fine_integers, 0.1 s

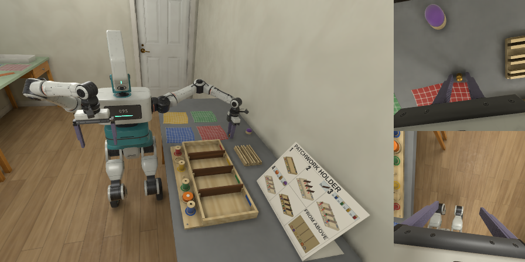R 430 -95 225, 0 0 -100, 0 -100 0, 128. L 148 719 4, 0 0 -100, 100 -4 0, 39. Base. Camera 1269 115 803, -81 25 -53, 25 97 7
43026,-9510,22510,-31412,4,4,12800,14763,71944,439,22642,21764,9,3857,0,0,0

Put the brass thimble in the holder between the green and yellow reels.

43024,-9506,22510,-31412,4,3,12800,14767,71943,459,22643,21764,14,3457,21,-1,0
